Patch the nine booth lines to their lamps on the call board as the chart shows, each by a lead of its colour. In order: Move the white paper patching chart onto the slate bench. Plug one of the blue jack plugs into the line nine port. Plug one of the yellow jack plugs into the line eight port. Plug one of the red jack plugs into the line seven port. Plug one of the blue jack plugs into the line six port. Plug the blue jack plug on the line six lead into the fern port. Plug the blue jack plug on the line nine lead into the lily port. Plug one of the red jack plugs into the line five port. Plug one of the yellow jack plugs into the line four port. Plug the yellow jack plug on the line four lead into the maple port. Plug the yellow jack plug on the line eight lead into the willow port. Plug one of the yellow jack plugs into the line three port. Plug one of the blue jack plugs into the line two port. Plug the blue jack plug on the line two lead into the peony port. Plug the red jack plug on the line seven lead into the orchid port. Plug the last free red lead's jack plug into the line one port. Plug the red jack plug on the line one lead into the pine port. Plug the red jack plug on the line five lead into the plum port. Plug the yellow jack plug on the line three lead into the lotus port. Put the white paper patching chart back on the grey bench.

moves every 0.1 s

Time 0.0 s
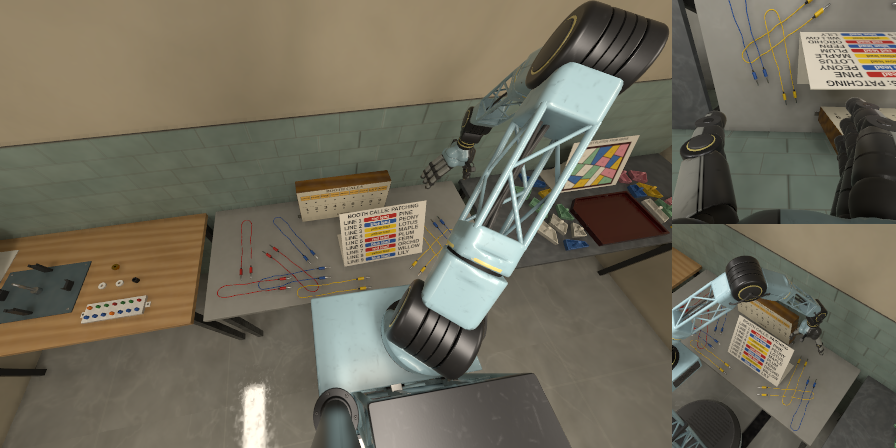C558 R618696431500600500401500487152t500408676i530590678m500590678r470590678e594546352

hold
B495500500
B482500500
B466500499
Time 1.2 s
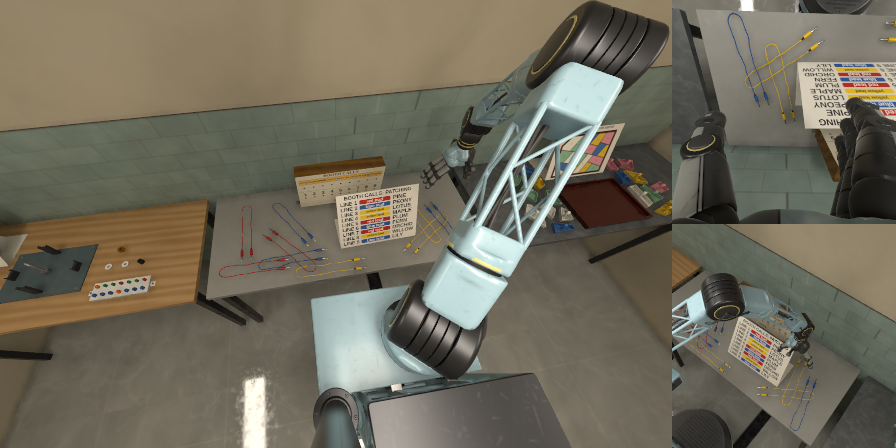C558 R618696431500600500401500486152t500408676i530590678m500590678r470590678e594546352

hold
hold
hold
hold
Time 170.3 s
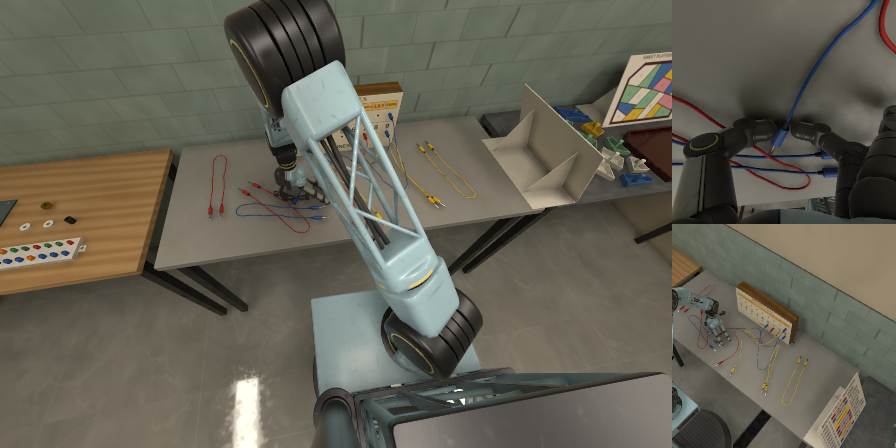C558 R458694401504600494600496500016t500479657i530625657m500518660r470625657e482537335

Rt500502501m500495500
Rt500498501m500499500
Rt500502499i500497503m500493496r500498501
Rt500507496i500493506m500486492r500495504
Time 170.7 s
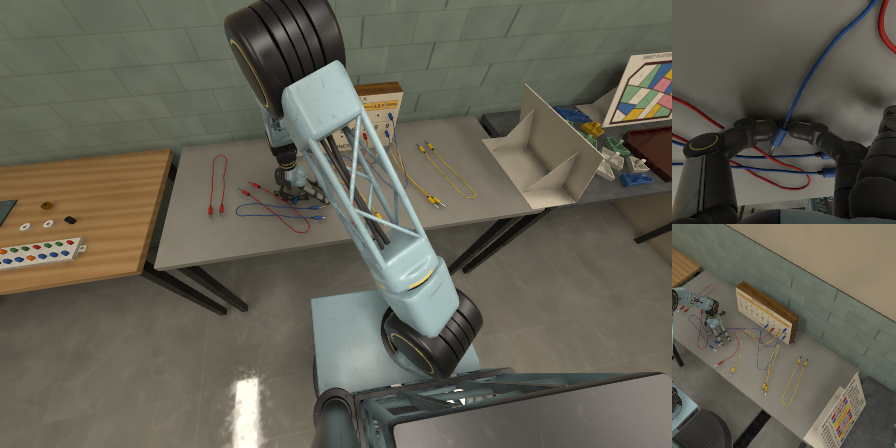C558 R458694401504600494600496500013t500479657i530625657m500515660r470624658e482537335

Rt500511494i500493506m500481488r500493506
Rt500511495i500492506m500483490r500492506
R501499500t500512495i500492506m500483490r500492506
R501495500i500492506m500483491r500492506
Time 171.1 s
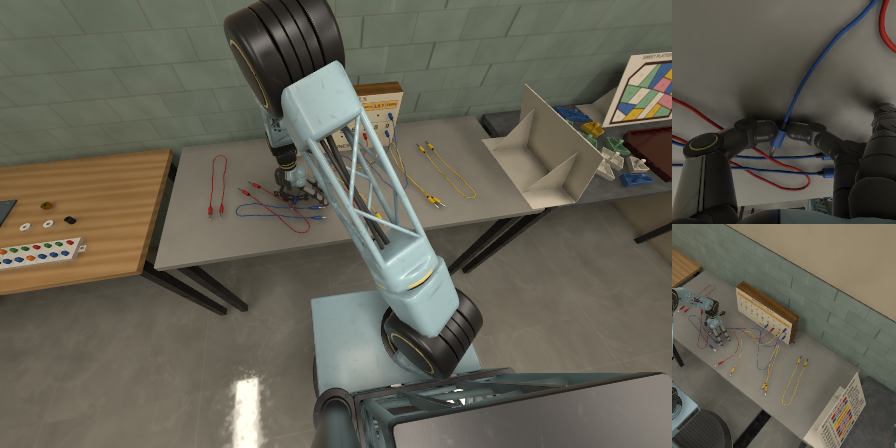C558 R458694401505600494600495500009t500481656i530616664m500513658r470615665e482537335

R501492500t500512495i500492505r500492505
R500489500i500492505m500482490r500492505
R500486500i500492505r500492505
R500483500i500492505r500492505
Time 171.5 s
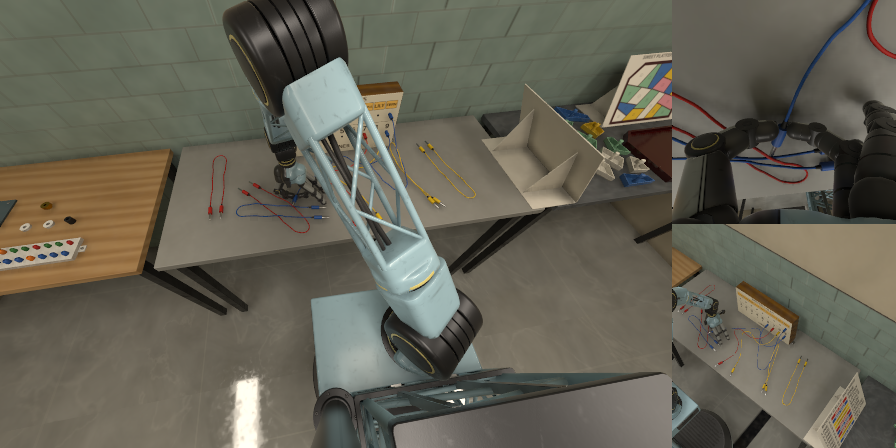C558 R458690401505600494600495500008t500481657i530607670m500513659r470606670e483535333

R500482500i500492505r500492505
R500484500
R500490500499499500500
hold
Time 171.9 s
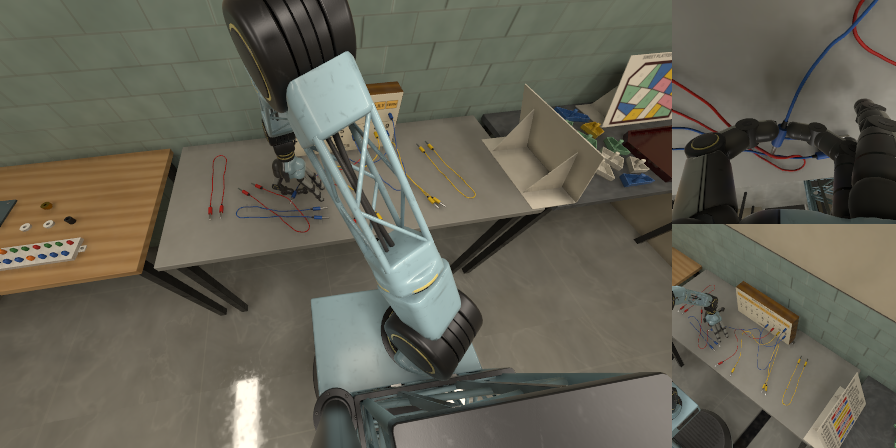C558 R458684401505600493600495501008t500481657i530599675m500513659r470599675e485532331

hold
hold
hold
R503493500500497500500
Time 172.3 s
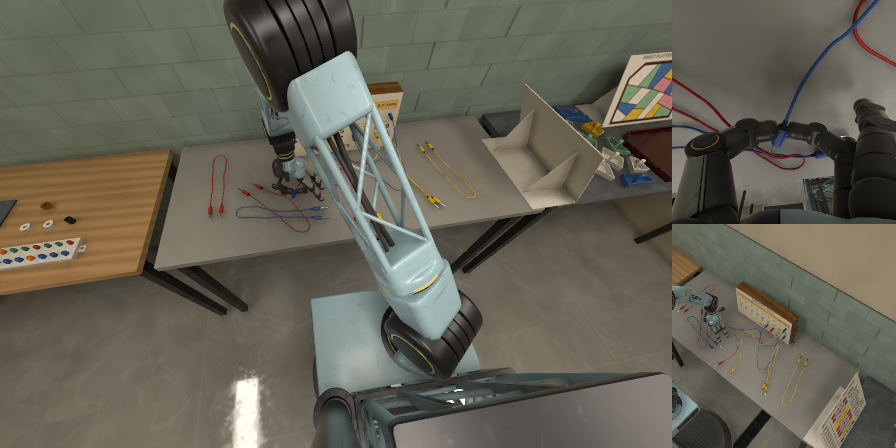C558 R458684400505600493600495501008t500481657i530599675m500513659r470598675e485532331

R507486501501492501500
R514483501501483503500
R521485502500475503500
R527484503499469504500
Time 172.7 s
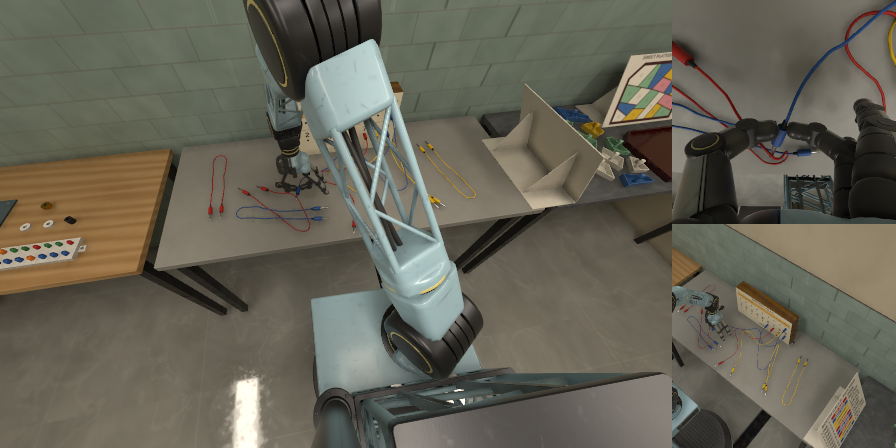C558 R464678401504600495597498523008t500481657i530599675m500513659r470598675e492527329

R530483503498465504500
R533481503498464504500
R533480503498464504500
R533479502498464504500
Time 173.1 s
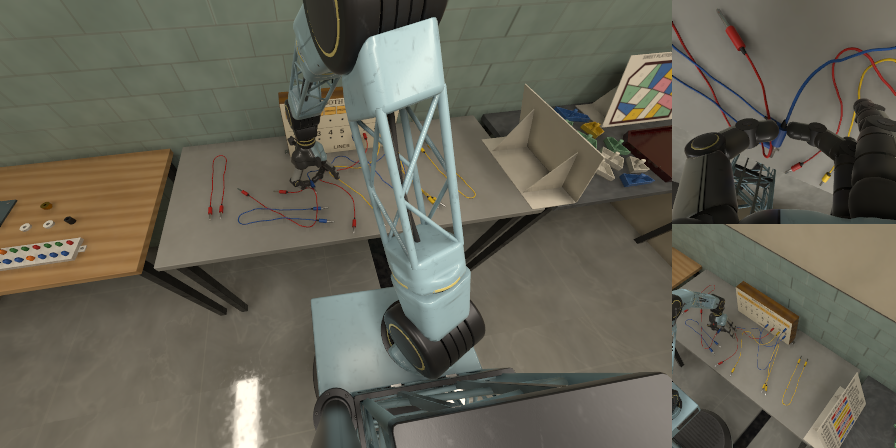C558 R476670402501600494573503568008t500481657i530599675m500513659r470598675e508521330

R534479502497463503500
R533480502496463502500
R532481502496463502500
R530482502496464502500
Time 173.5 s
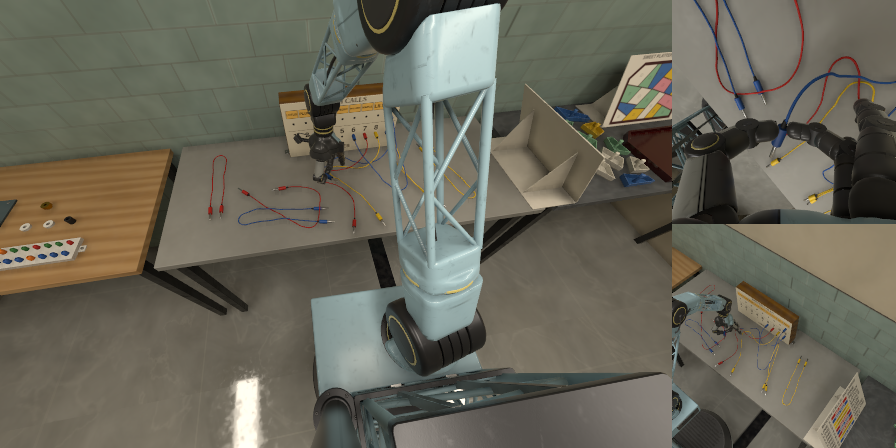C558 R490662403501600491527509596008t500482657i530599675m500513659r470598675e521516329

R529484502496464501500
R527486503497463500500
R526488504497464500500
R528488507497468500500
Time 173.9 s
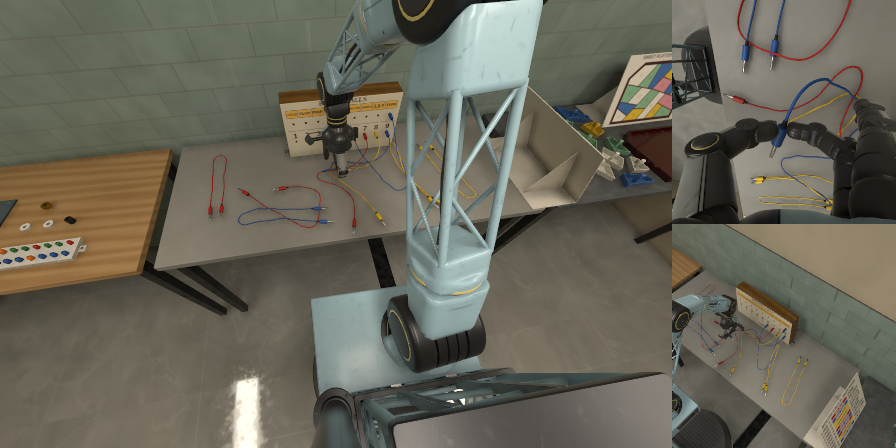C558 R502656404506599488475513596008t500482657i530599675m500513659r470598675e528515328

R532487514497472500500
R539485523498479499500
R546485531499485499500
R547487536499488499500
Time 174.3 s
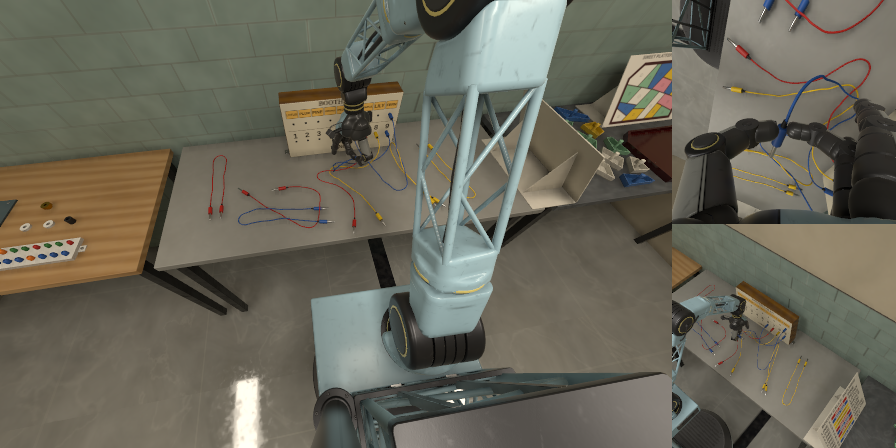C558 R518650412510599488446515583008t500482657i530599675m500513659r470598675e535515330

R544490536499488499500
R534494532499484499500
R524498527499478499500
R515502524499471498500
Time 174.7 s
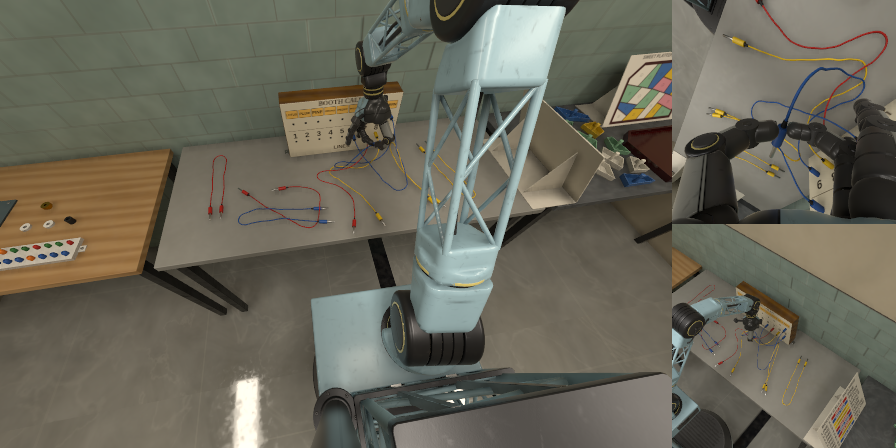C558 R533647426513598489428517567008t500482657i530599675m500513659r470598675e540519337

R511505524499467498500
R511508525498464497500
R513508528498463496500
R514508531499463496500
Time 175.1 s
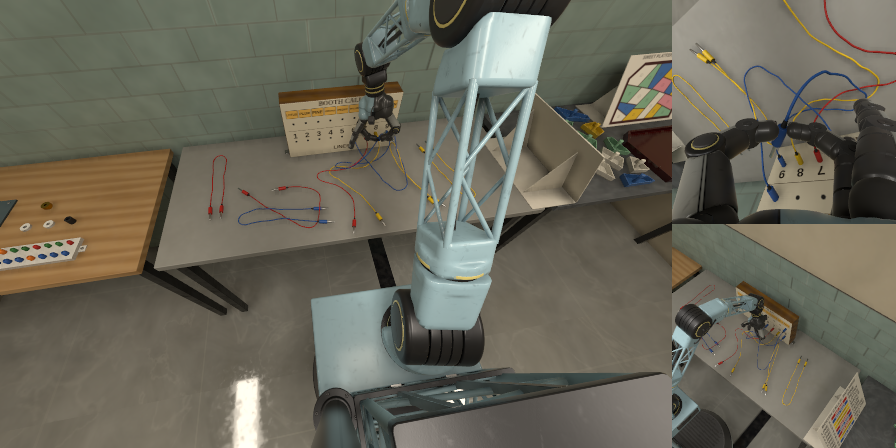C558 R538649437521598494405522523008t500482657i530599675m500513659r470598675e543523343

R514506531500464496500
R515505527500466496500
R512504522501468496500
R509504522501473497500
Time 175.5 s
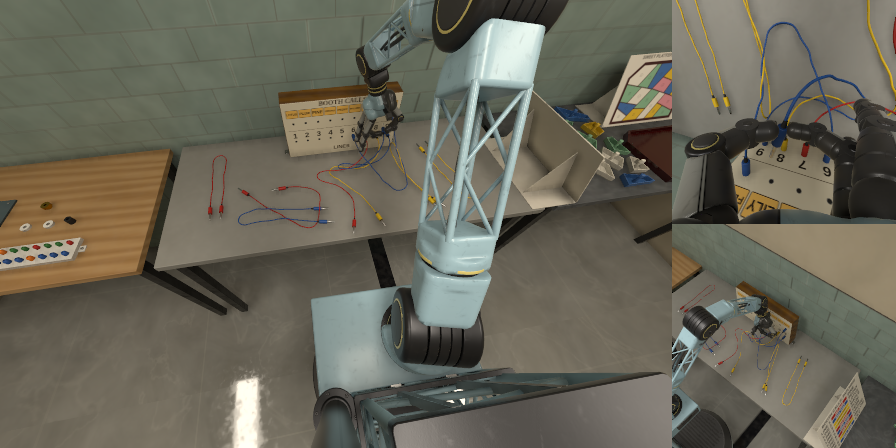C558 R544652448527596505407527475008t500482657i530599675m500513659r470598675e547527348

R505503522501480498500
R501503521501488499500e508508509
R499503517
R499501510501498500500
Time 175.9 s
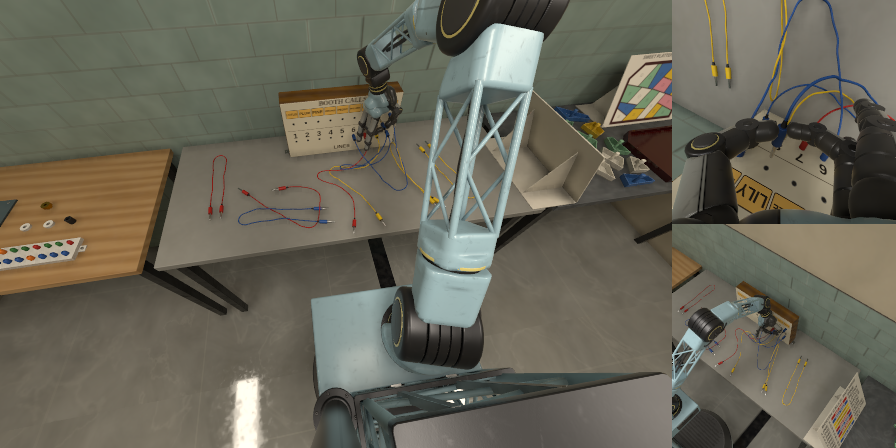C558 R545653457527596511415529457008t500482657i530599675m500513659r470598675e549530352

R499501504
hold
R500500500
hold
hold
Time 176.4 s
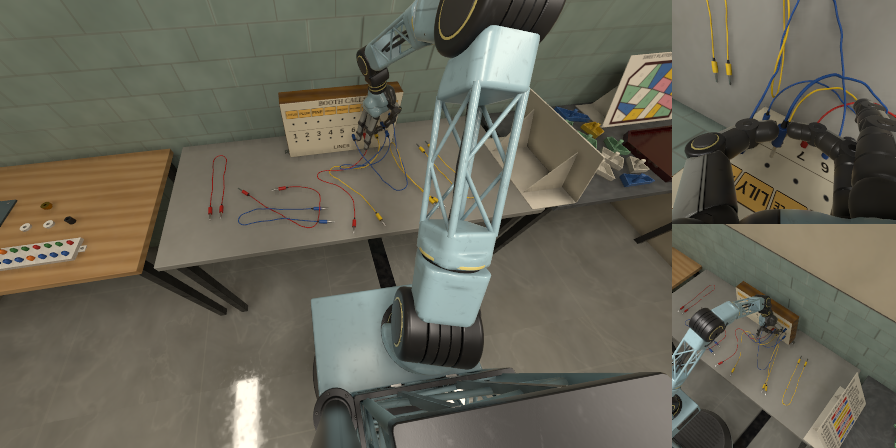C558 R545653458527596512415530456008t500482657i530599675m500513659r470598675e549531352

hold
R499500501501502500500
R498499502501504500500
R498499503501504500500
R498499503501504500500
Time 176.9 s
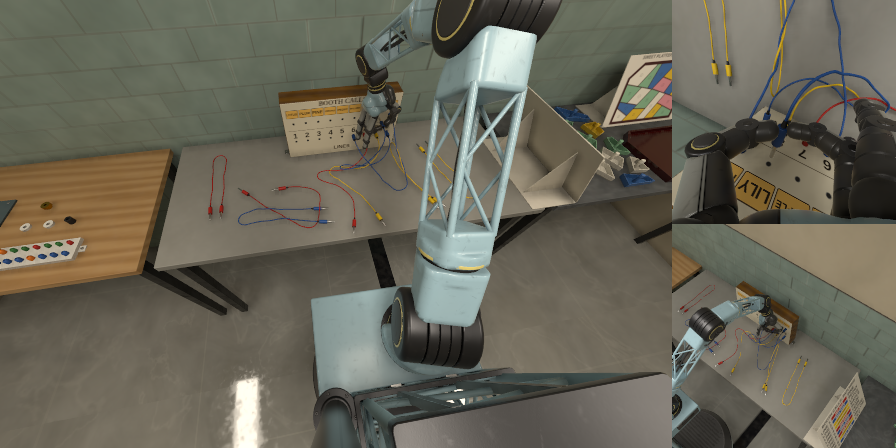C558 R545653459528595512413530460008t500482657i530599675m500513659r470598675e549531353

R499500503
R499500504
R499500504
R499499504
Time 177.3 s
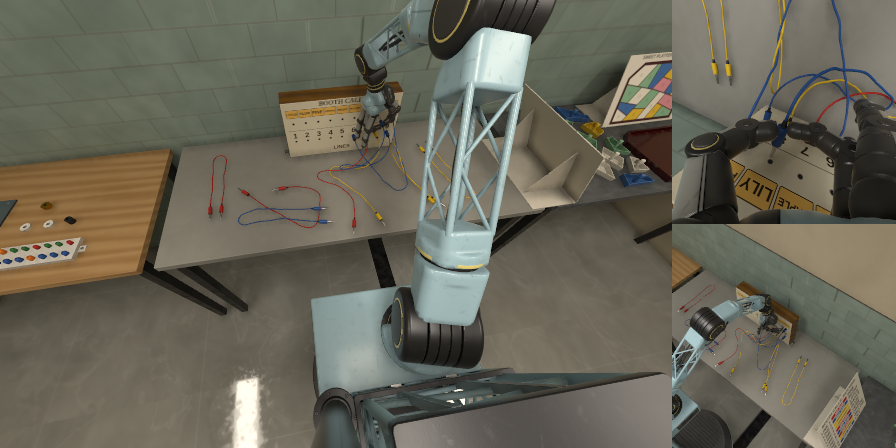C558 R544653460528595512412530462008t500482657i530599675m500513659r470598675e548532354

R499499504
R500500505
R500501505
R499501505
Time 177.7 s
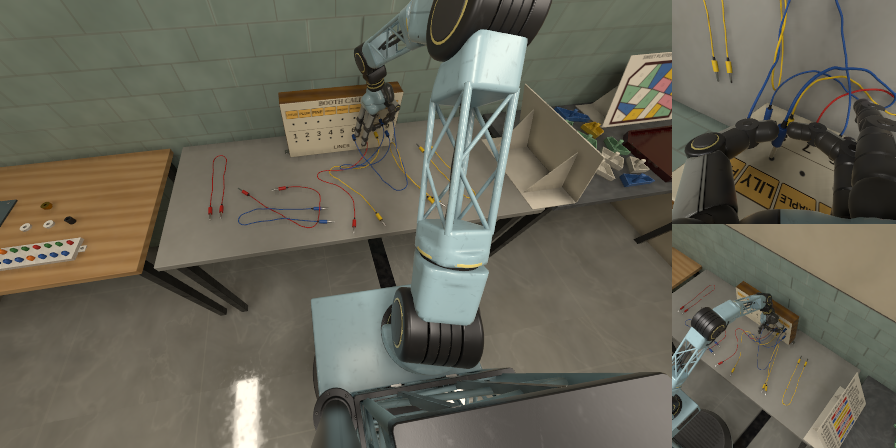C558 R544653462528595512412530462008t500482657i530599675m500513659r470598675e548533355

R499502504
R499502504
R499500505
R499498505
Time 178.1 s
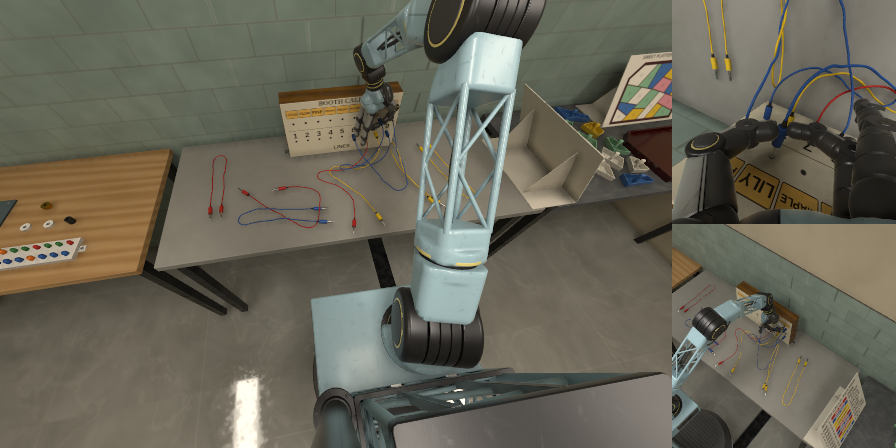C558 R544654464528595512412530462008t500482657i530599675m500513659r470598675e548535357

R499499505
R499500505
R499500506
R499500507
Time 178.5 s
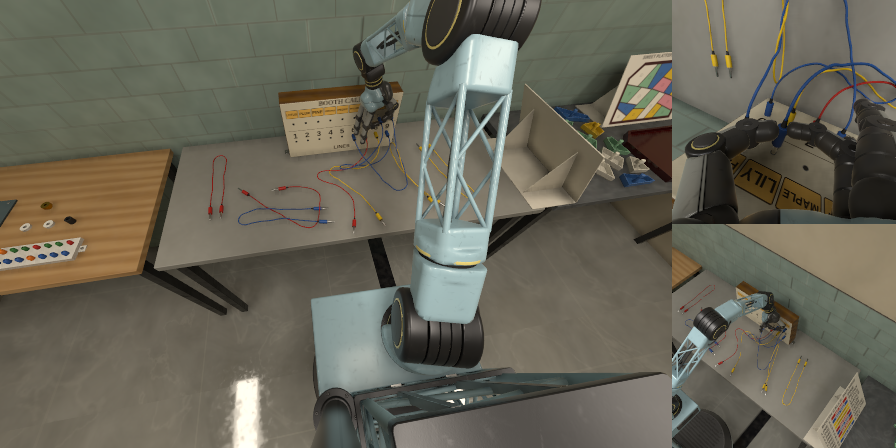C558 R543653466528595512412530462008t500482656i530599675m500513659r470598675e547536358

hold
hold
hold
Rt500511493m500482490
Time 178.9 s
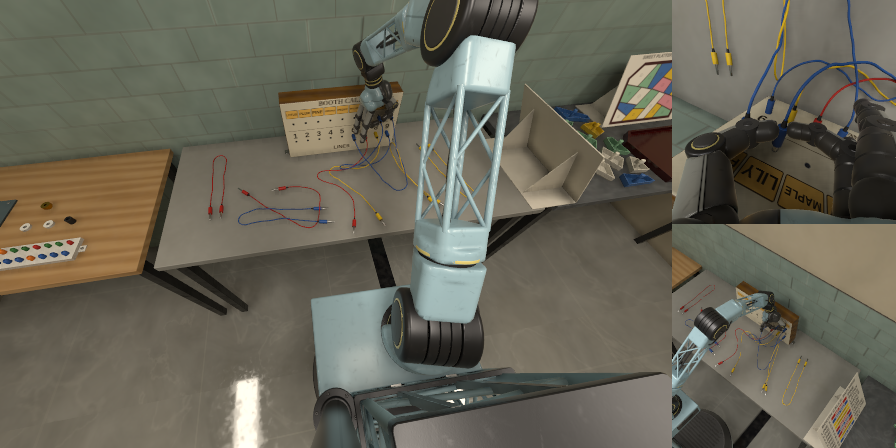C558 R543654467528595512412530462008t500482656i530599675m500513659r470598675e547537359

hold
hold
R500500500501500501500t500506497m500490495
R500500499502501501500t500501500m500499500
R501500497505502502500t500499500m500499500
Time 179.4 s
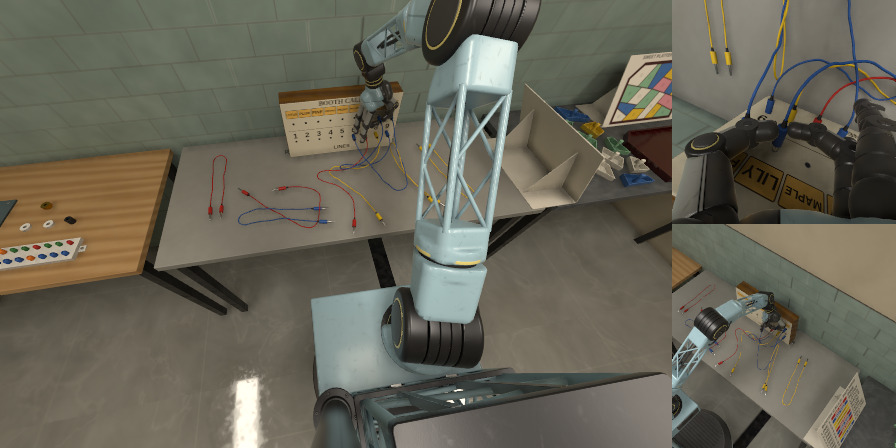C558 R543653467527595513412530463009t500481657i530599675m500514660r470598675e547536358

R502501496507503503500t500499500m500500499
R503502494508503503500t500499500m500500499
R503503495508503502500t500499500m500501500
R502502497t500497500m500503500
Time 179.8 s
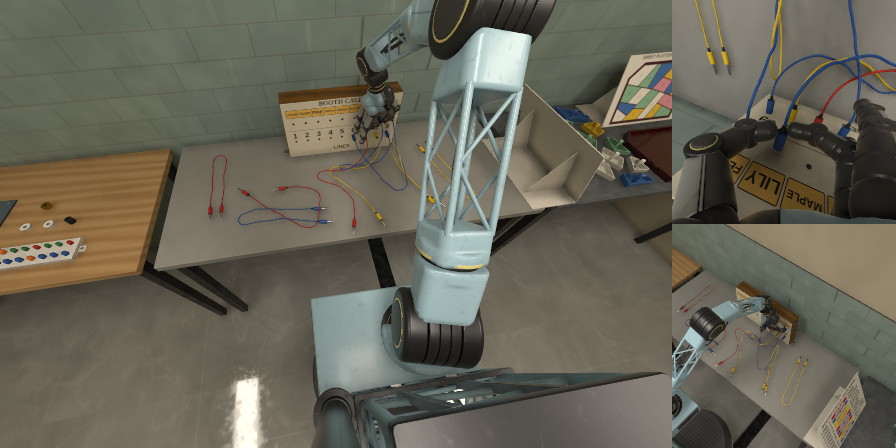C558 R544654466525594522410531470011t500480657i530599675m500514659r470598675e548531353

R500500499502500501500t500496500
Rt500498500i500510494m500504500r500510494
Rt500500501i500515491r500515491
Rt500503501i500525482m500499500r500525482
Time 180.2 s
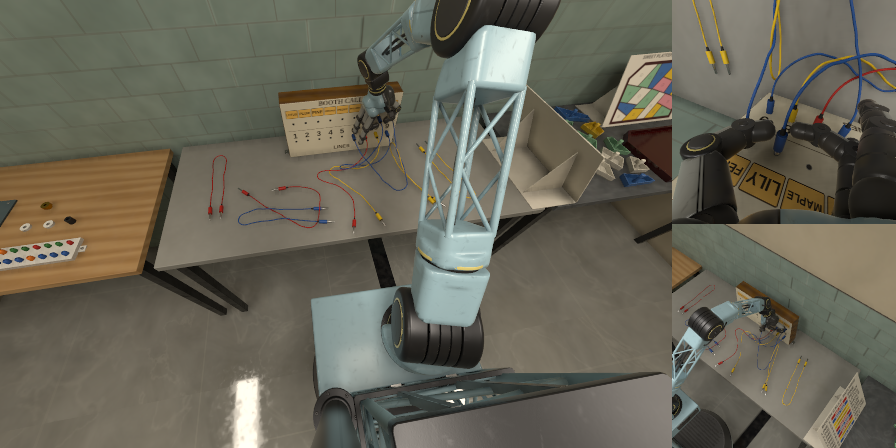C558 R544654466524594524409530471018t500477657i530606671m500518660r470605671e548531352

Rt500506501m500496500
hold
Rt500505500m500496500
Rt500499500i500501499m500496500
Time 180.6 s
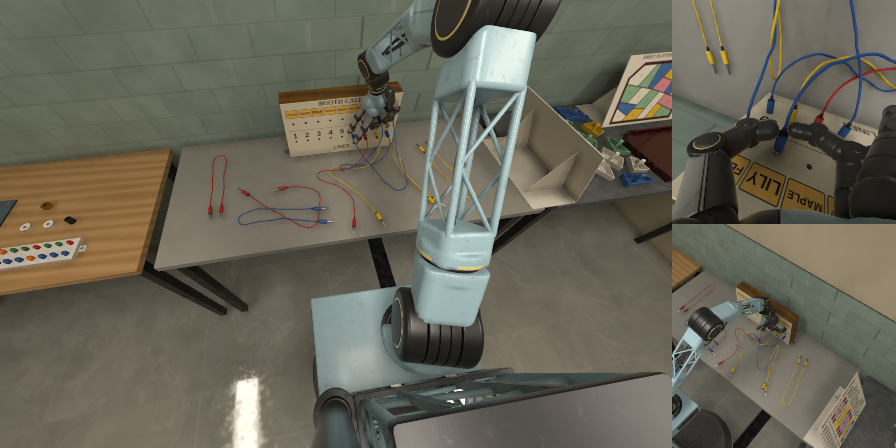C558 R544654466524594524409530471009t500482658i530625657m500515660r470624657e548531352

Rm500496501
R500500500t500500499m500499500
Rt500506497i500497503m500492495r500497503
Rt500512494i500493506m500485490r500494505
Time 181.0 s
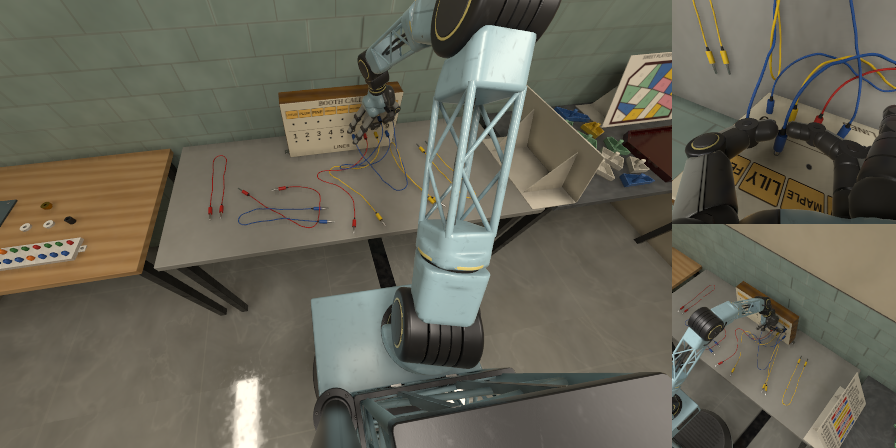C558 R544654466524594524409530471008t500481658i530624657m500512660r470624657e548531352

Rt500515492m500479486r500493506
Rt500514492i500492506r500492506
Rt500514493i500492506r500492506
R499500501i500492506m500480488r500492506
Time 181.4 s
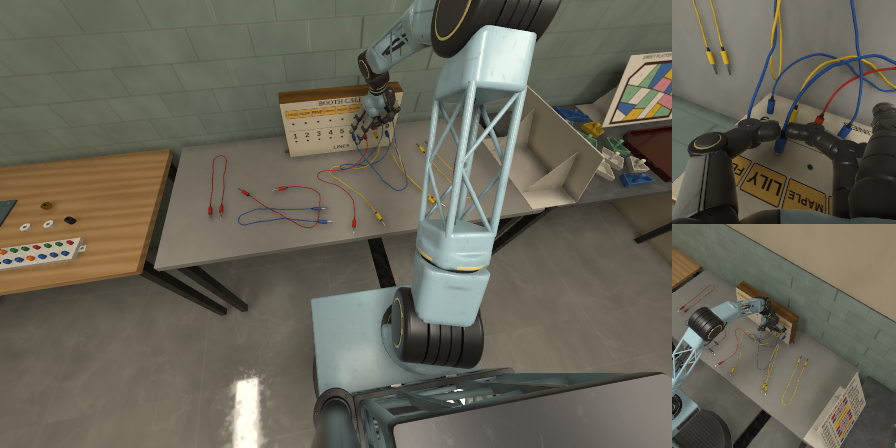C558 R544654466524594524409530471003t500484656i530615664m500511658r470615664e548531352

Ri500492505r500492505
R499500502500500500500i500492505r500492505
R499500504i500492505m500479487r500492505
R499500506i500492505r500492505
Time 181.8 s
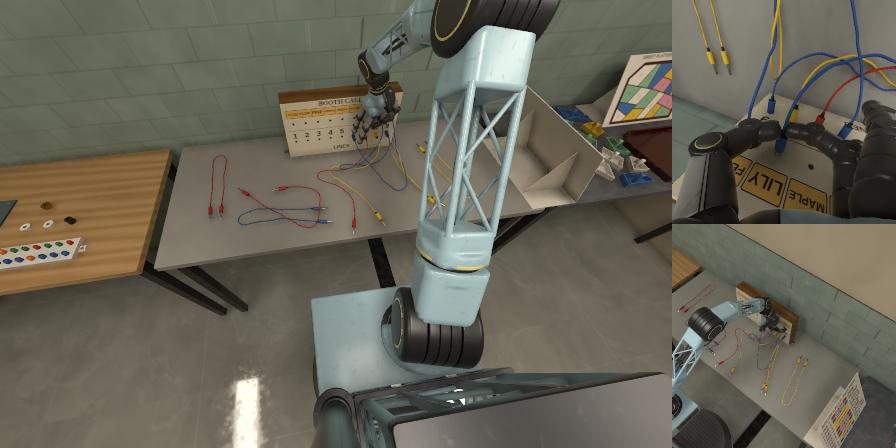C558 R544654466524594524409530472003t500485657i530606671m500511659r470606670e548531353

R498500508500500500500i500492504r500492505
R497500509t500514493i500495502r500493504
R497500510500501500500
R498500509500501500500i500496502
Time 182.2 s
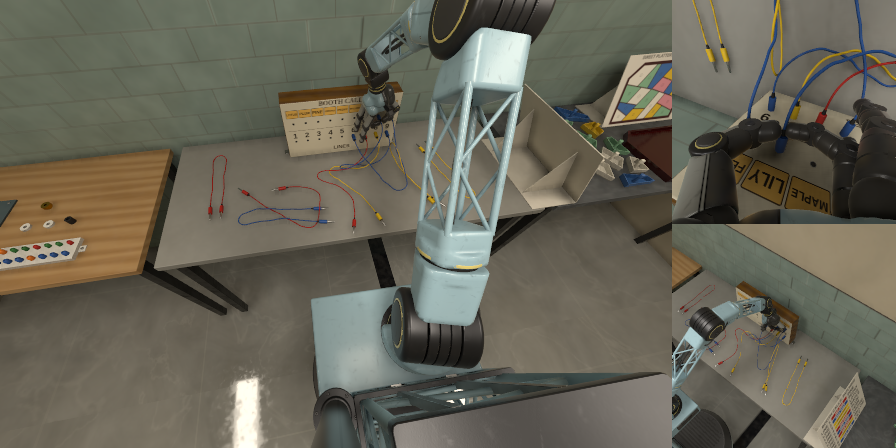C558 R544654468524594524409530473003t500485657i530598675m500511659r470598675e548532354

R498499509
R498500509
R497500510
R497500512501500500500
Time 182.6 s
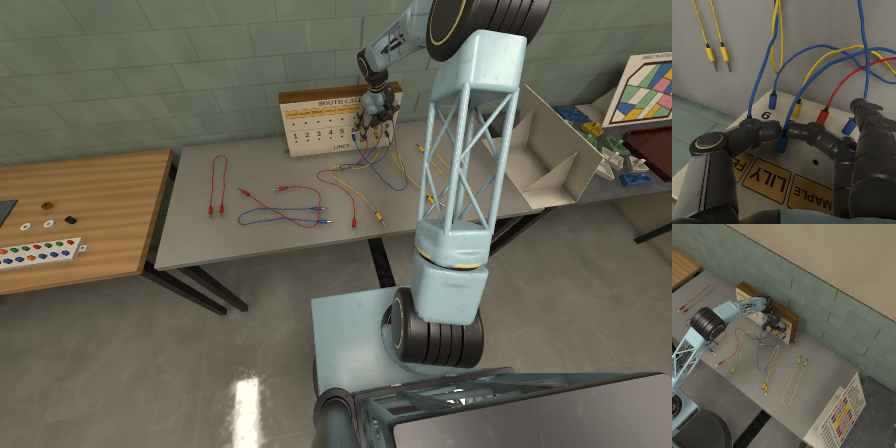C558 R544654470524594524409530473003t500485657i530595677m500511659r470597676e547533356

R497500514
R500501501499500500500
hold
hold
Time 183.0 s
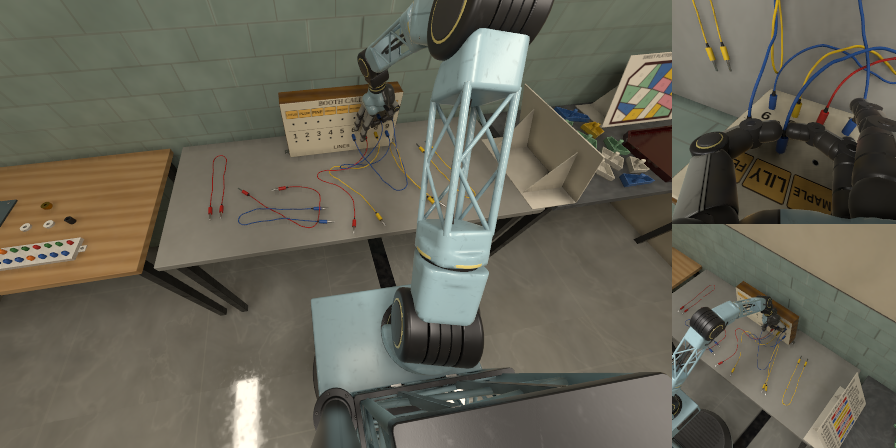C558 R544655469524594524409530473002t500486656i530595677m500511659r470597676e548533354

R499501503
hold
Rt500512493i500501499
R499501502t500506496i500509495m500487492r500508496
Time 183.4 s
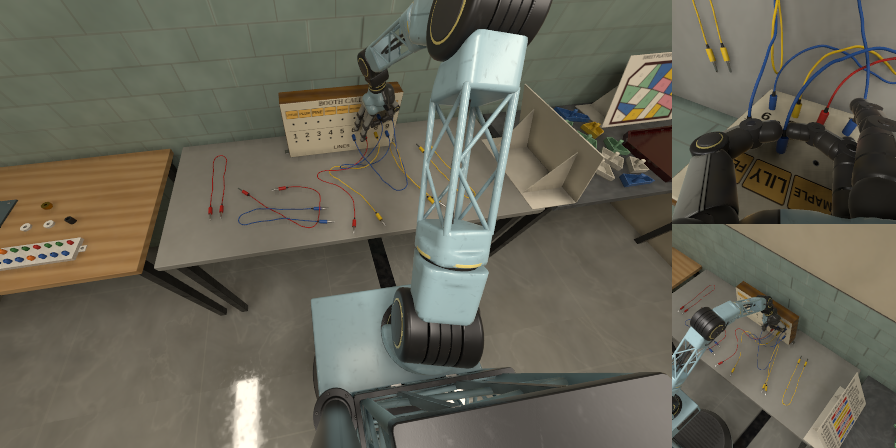C558 R544655469524594524408530474002t500486656i530595676m500511659r470597676e548533355

Rt500496500i500517491m500502499r500516490
R499501501t500489502i500522487m500511501r500524484
Rt500488502i500519487m500513502r500521485
Rt500489502i500513490m500513502r500514489
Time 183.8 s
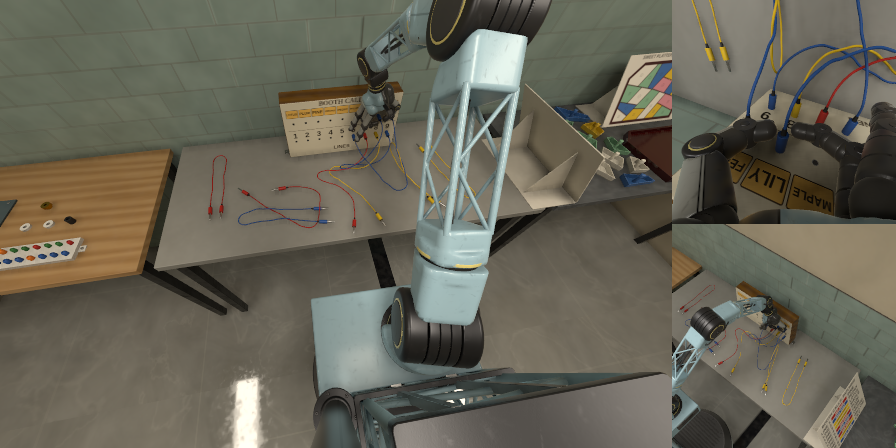C558 R544655469524594523409530473021t500477658i530617663m500521660r470621660e548533355

R500499499t500491501i500509492m500506501
R497493495500501500500t500494501m500501500
R490487488500504501500t500496501
R476486477499511502500t500501500
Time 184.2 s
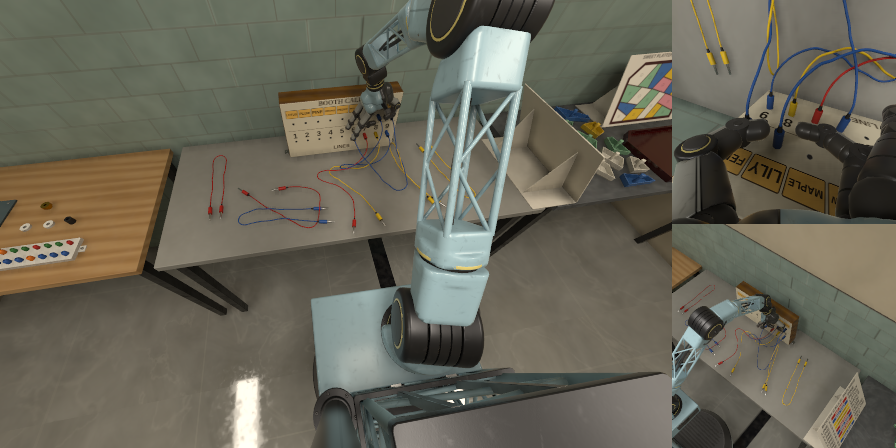C558 R541651466524594522407529477031t500470658i530624657m500524660r470624657e546531353

R463491468499518503500t500503500
R453500464498525503500
R447506463498528504500t500503500
R444511465498530504500
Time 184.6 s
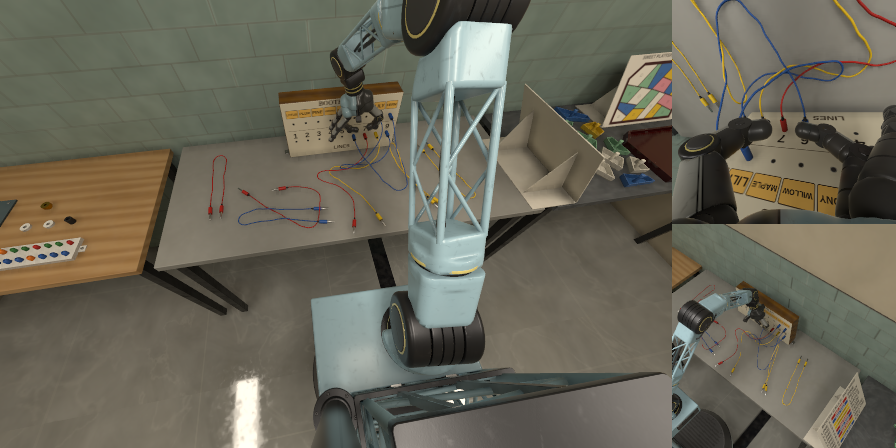C558 R521652451525596512403524511027t500473658i530624657m500524660r470625657e536527348

R444512466499530504500
R442511468499530504500
R442511469500530504500
R441511470500530504500
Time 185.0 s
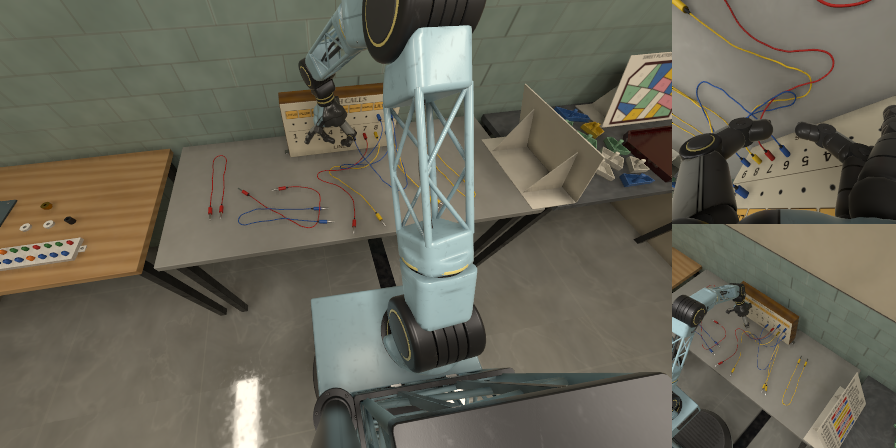C558 R497657438523597502416518551027t500474658i530624657m500524660r470625657e523528347

R442511470501530504500
R441511472501530503500
R440511473501530503500
R440512475502531503500
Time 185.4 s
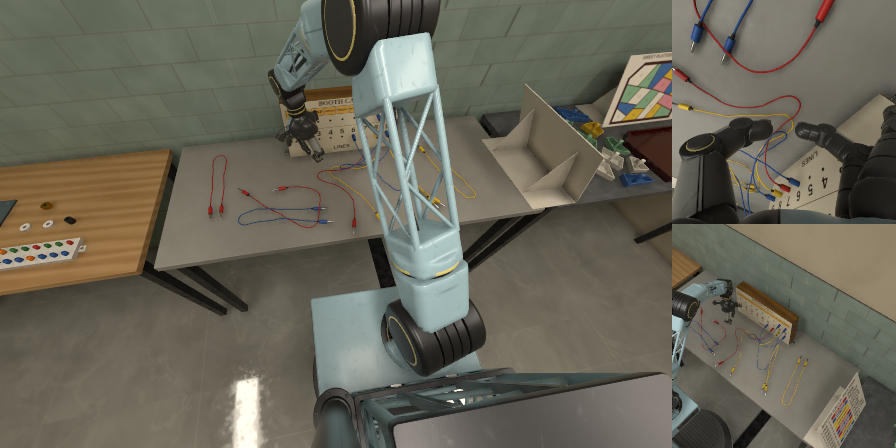C558 R472661426518598495446514583027t500474658i530624657m500524660r470625657e510531345

R440512475502531503500
R440512475503531502500
R439512476503531502500
R439513476503531502500
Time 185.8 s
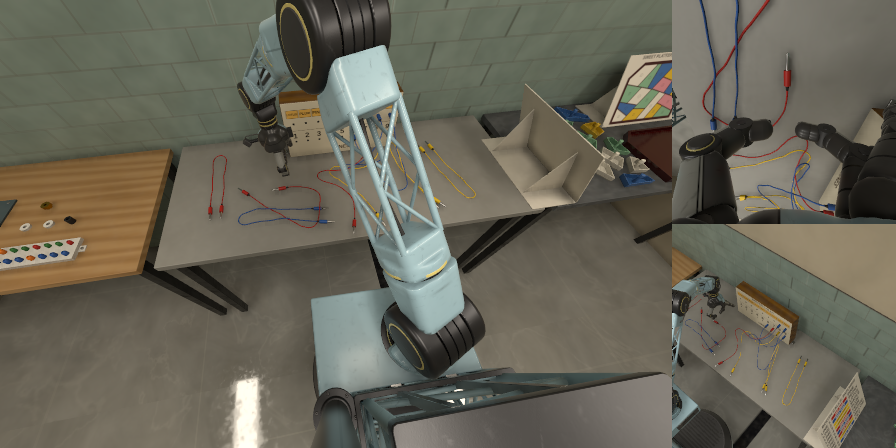C558 R447667416512599492488509599027t500474658i530624657m500524660r470625657e496535343

R439513477503531502500
R439512478504531501500
R439512477504531501500
R439511477504532500500
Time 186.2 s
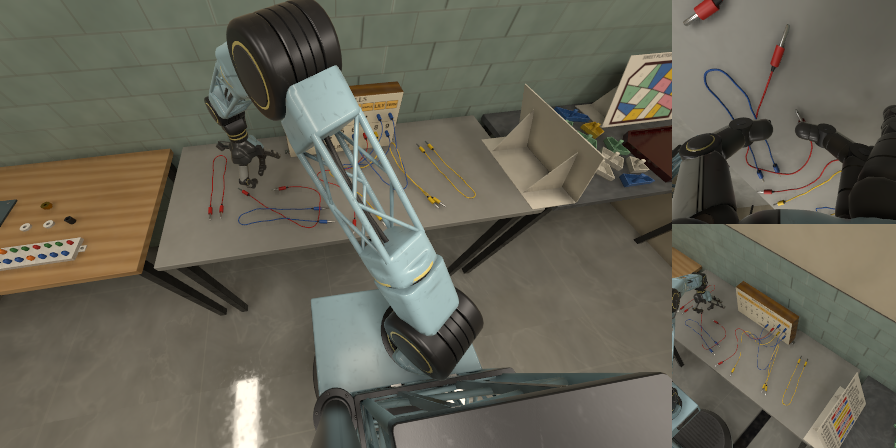C558 R421672407508599493533504594027t500474658i530624657m500524660r470625657e481540338

R439511478504532500500
R438510478504532499500
R438510478505532499500
R438510478505531498500
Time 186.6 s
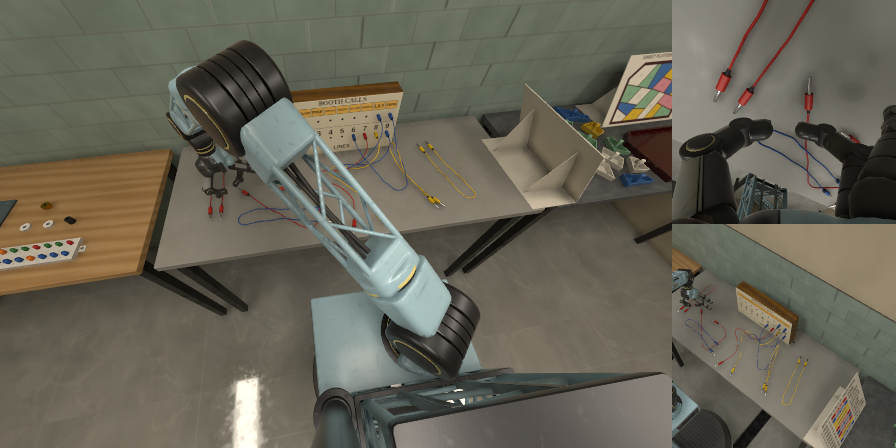C558 R395676398507600495572498569027t500474658i530624657m500524660r470625657e463550331

R441511478504530498500
R449514481503526498500
R461516486503521498500
R476516492502513499500
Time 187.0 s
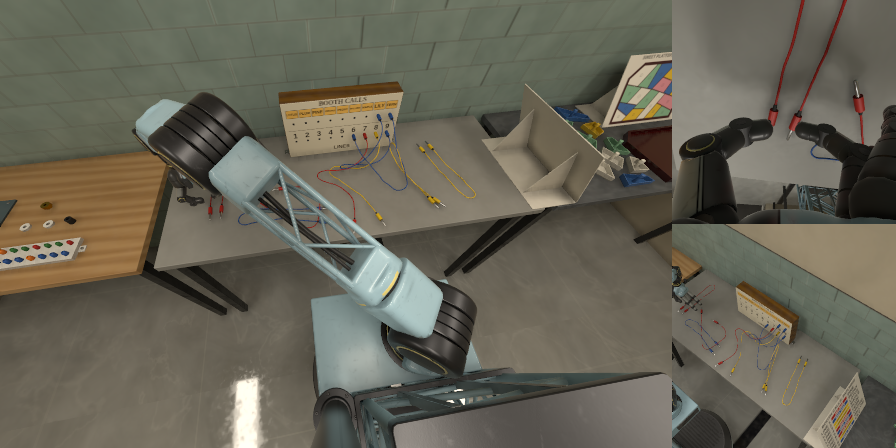C558 R375682391510599496591492540027t500474658i530624657m500524660r470625657e448563324

R488513496501506500500
R496508499500502501500
R499503499
hold
